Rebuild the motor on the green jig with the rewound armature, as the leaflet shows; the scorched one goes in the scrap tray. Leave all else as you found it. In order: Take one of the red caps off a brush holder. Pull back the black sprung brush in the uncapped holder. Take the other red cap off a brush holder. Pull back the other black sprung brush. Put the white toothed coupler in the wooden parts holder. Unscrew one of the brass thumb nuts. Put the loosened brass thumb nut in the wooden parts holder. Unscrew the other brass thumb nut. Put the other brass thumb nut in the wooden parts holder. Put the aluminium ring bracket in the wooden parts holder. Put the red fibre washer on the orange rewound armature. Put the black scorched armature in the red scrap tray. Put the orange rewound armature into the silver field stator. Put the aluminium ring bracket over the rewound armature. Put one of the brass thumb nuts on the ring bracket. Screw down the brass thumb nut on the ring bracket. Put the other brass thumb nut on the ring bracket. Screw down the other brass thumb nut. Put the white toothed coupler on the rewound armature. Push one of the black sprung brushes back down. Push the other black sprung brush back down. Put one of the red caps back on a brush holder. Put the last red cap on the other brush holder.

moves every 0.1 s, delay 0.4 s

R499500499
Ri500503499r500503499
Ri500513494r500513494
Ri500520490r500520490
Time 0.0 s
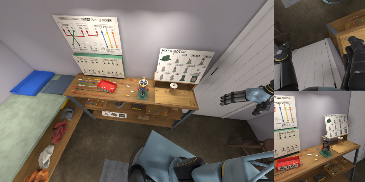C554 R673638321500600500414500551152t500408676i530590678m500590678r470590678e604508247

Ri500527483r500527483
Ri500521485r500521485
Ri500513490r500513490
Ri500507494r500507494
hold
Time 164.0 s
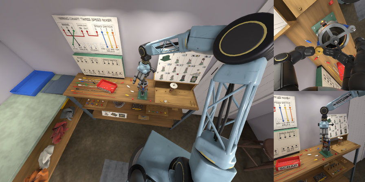C554 R517652398500600500432500427020t500477658i530604672m500519660r470601673e575531311

R499501499500514500500t500499500i500494504m500501500
R499501499500531500500
R499501499500543500500t500498500m500501500
R500500500500548499500t500498500m500501500r500499501
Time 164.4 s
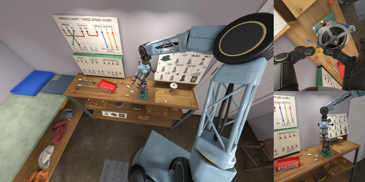C554 R517653398500600500431500428020t500476658i530611667m500520660r470611667e575531312

R500500499500548499500t500495500m500504500
R500500500501548499500m500504500
R500500499501548500500t500498500i500505497r500505497
R500500499500547500500i500511492r500512492
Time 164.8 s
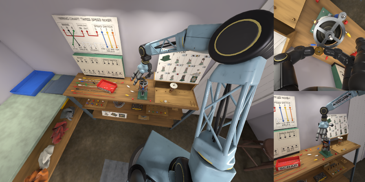C554 R517653398500600499405499468023t500475658i530606671m500521660r470606671e571530310

R501500499500547500500t500501500i500514490r500514490
R500500499500547500500i500512491r500512491
R500500499500539500500i500508494r500508493
R500500499500520499500i500504496r500505496
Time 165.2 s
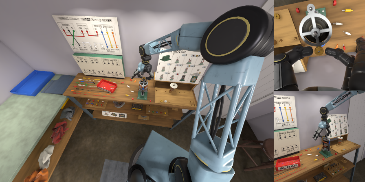C554 R517653398500600500408500539031t500471658i530609669m500525661r470608670e562527307

Rr500502498
R499500499i500502498r500505496
Ri500505496
R499501499500499500500t500503500i500505496m500496499r500502498
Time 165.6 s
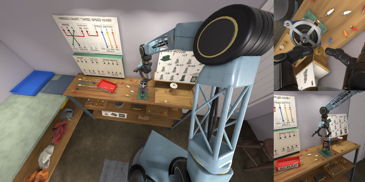C554 R517653399500600500447500585030t500472658i530623658m500525661r470622660e556525305

R499500498500497500500t500505500m500495499
R500500499500495500500t500500501m500499499
R500500499500492500500t500505498i500499501m500491496r500497502
R499501499500484500500t500512494i500496503m500480489r500493506
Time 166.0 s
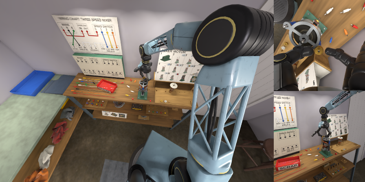C554 R517653398500600500448500585030t500472658i530623658m500525661r470625657e555525305

R499501498500469501500t500520489i500493506m500471482r500493506
R500500498500458501500t500516491i500492506m500476486r500492506
R500500498500454500500t500514494i500492506m500480490r500492506
R499500498501454500500t500510496i500492506m500485494r500492506
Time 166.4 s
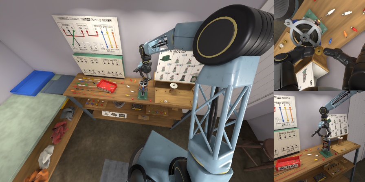C554 R517653398500600500439500579020t500476657i530623659m500519658r470622659e556525305

R499500498500454500500t500506497i500492505m500490496r500492505
R500500498500454500500t500504498i500492505m500493498r500492505
R499501498500453500500t500503499i500493504m500495498r500492505
R500501498500453501500t500502499i500493504m500497499r500492505
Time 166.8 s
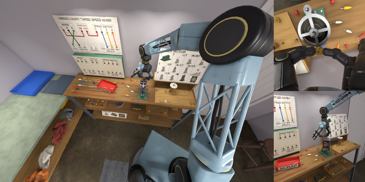C554 R517653398500600500405500530017t500478657i530613666m500518658r470613666e561526307

R500501498500453500500t500501499i500495502m500498499r500495503
R500501498500463500500t500501500i500499500m500499500r500501499
R499501498500482500500i500504497r500505497
Rt500501500i500508496m500499500r500508495
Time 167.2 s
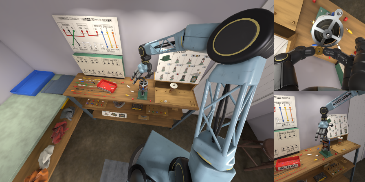C554 R517653398500600500408500462018t500477657i530604672m500519659r470603672e569529309

R500501499500500500500i500509495r500508495
R500501499t500501500i500508495r500508495
hold
R499501499501502500500i500501500r500501500
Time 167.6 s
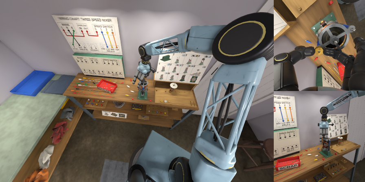C554 R517653398500600500432500427020t500476658i530603672m500520659r470604672e574531311

R499501499500504500500t500500499i500497502m500499500r500496503
R500501499500515500500t500499500m500501500r500495503
R500501499500533500500t500499500
R499500499500544500500t500498500m500501500
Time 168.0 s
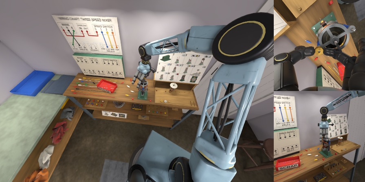C554 R517653398500600500431500427020t500476658i530612667m500520659r470612667e575531311

R499499499500548500500t500498500m500501500
R500500500500548499500t500496500m500504500
R500500500500548499500m500503500
R499500499500547500500t500498500i500504497r500505497
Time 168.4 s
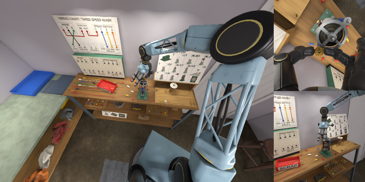C554 R517653398500600500416500446022t500476657i530609669m500521660r470607670e572530310

R500500499500547500500i500510493m500501500r500511492
R501500499500548499500i500512491m500501500r500513491
R500500499500548499500t500501500i500510492r500511492
R500501499500537500500i500507495r500507494
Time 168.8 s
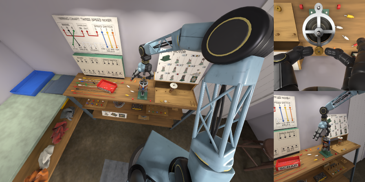C554 R517653398500600500403500524029t500472657i530609669m500524660r470608670e564527308

R500500499501517500500
Ri500502498r500503497
R500500499500500500500
Ri500501499
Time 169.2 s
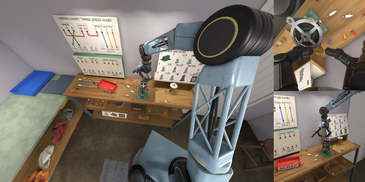C554 R517653398500600500441500581030t500472657i530621660m500525660r470622659e556525305

hold
R500500498500498500500t500503500m500497500r500503497
R500500498500496500500t500502500m500496499r500502498
R500501499500494500500t500510496i500496504m500484492r500499500
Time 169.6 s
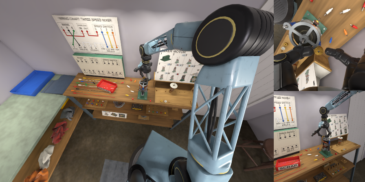C554 R517653399500600500448500586029t500472657i530624657m500525660r470622660e555525304

R499501499500492500500t500502501i500501500m500498501r500503497
R499500499500483500500t500502500i500499501m500495499r500504496
R499500498501468500500t500508496i500497503m500485493r500502498
R499501499501457500500t500514492i500493506m500476485r500497502
